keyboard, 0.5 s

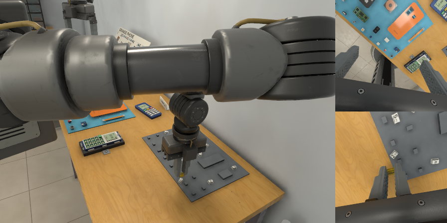R 64 473 472, 0 100 0, 92 0 38, 13. L -312 211 877, 0 100 0, 89 0 -45, 110. Base. Camera 1384, 3 51 86, 100 -5 0

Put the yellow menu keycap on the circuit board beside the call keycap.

R> a104 r8 w65 q35 x3
